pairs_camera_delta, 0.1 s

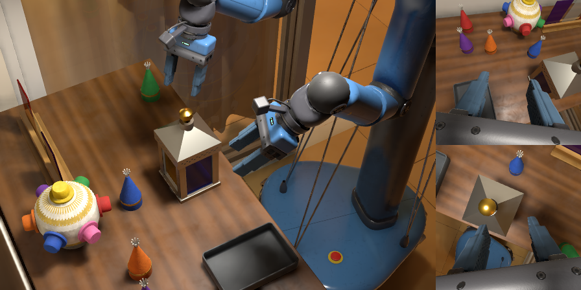R -77 -133 1408, -19 81 56, -90 -38 23, 56. L 43 23 1267, -70 52 48, -9 -74 67, 56. Base. Camera 1233, 0 -67 -75

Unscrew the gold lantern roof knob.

R: position x=+20 y=+16 z=-17 rotation rx=+1.0 ry=-2.6 rz=-3.7 | L: position x=+0 y=-1 z=+0 rotation rx=+0.3 ry=+0.0 rz=+0.1 | base forward=+0 left=+0 turn_left=+0.0
